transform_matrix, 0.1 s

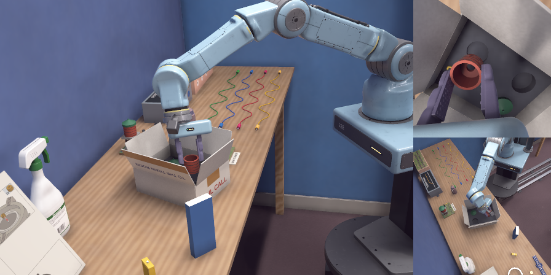R 737 136 109, 4 36 -93, 99 -11 0, 37. Base. Camera 928 1112 642, -23 -87 -44, -95 29 -8
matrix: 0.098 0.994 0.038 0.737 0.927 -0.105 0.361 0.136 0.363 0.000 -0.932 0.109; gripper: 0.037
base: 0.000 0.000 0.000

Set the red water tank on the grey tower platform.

matrix: 0.111 0.993 0.043 0.717 0.925 -0.119 0.360 0.103 0.363 0.000 -0.932 0.152; gripper: 0.031
